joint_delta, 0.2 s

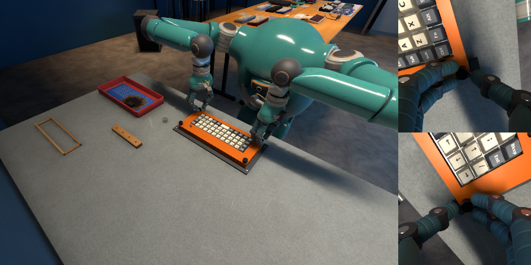R joints 118 70 -69 129 102 -91 113, 400 -139 47, 0 -1 -100, 89 -45 0, 14, tips 0 -16 145, 12 16 146, -12 15 146. L joints 115 69 -65 129 -79 93 -112, 400 135 46, 0 0 -100, -95 32 0, 14, tips 0 16 145, 12 -15 146, -12 -16 147. Torso joints 317. Base. Camera 889 248 501, -56 -45 -69, -63 77 1

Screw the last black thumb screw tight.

R493501510504498496237501t500500500i500500501m500501501 L510500490501503494773501t500501500i500500500m500499500 B500500500
